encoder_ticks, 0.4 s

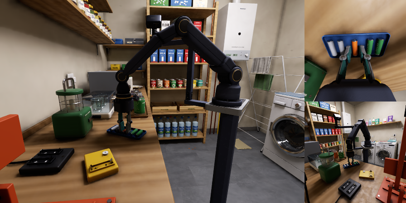R joints 33 50 -8 85 8 46 -59, 501 -306 23, 0 0 -100, -26 97 0, 23. Camera 867 158 288, -74 -62 -24, -64 77 0
2423,2614,1959,3012,2144,2571,1375,23

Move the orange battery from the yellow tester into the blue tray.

2421,2561,1956,3033,2140,2583,1377,63
